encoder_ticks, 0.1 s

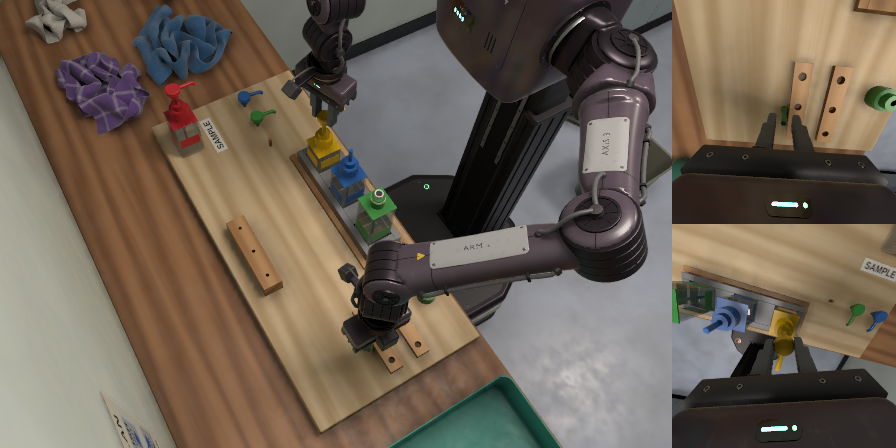R joints 114 31 -114 123 -69 10 158, 379 -95 212, 1 0 -100, 36 -93 0, 28. L joints 98 47 -126 88 -60 6 41, 508 310 86, 0 0 -100, -100 -1 0, 22. Torso joints 790. Base. Camera 770 558 1168, -26 -40 -88, -86 50 3
3343,2397,747,3445,1259,2165,3851,28,3165,2586,615,3044,1364,2121,2513,22,790,0,0,2048

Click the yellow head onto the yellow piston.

3329,2393,739,3439,1266,2151,3847,18,3158,2583,615,3038,1369,2119,2511,22,790,0,0,2048
